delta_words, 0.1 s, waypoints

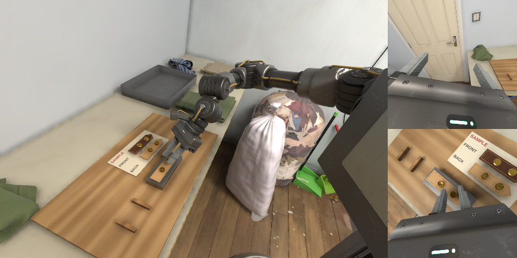R -24 483 472, -55 79 -29, -47 0 88, 27. L -12 125 -184, -95 17 25, 29 40 87, 110. Camera 1400, 8 60 80, 99 -13 0

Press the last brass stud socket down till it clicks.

R left 1 tipaway 0 L up 1
